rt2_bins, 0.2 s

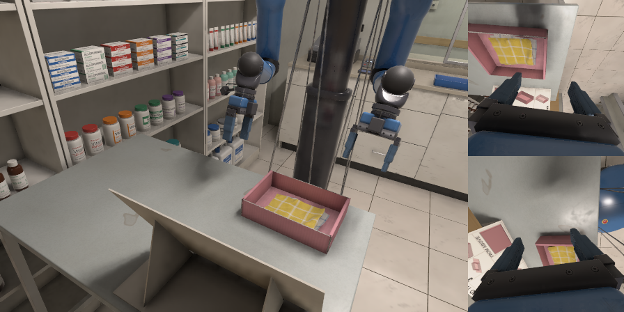R 360 -162 1013, 34 1 -94, -94 9 -33, 94. L 325 221 1033, 42 -7 -91, 17 98 0, 94. Base. Camera 1128 246 1439, -76 -41 -50, -49 87 4

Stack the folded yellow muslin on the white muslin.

0 128 113 133 132 122 115 0 130 129 130 128 128 128 1 128 128 128
